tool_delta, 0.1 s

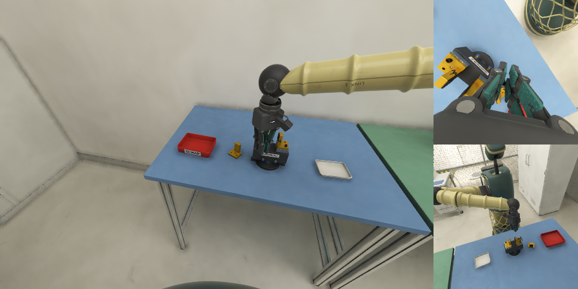R 160 395 481, 0 100 0, -95 0 -33, 9. Base. Camera 549, 0 63 78, 100 0 0

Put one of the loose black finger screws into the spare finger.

R452523516500499541491 B500500500
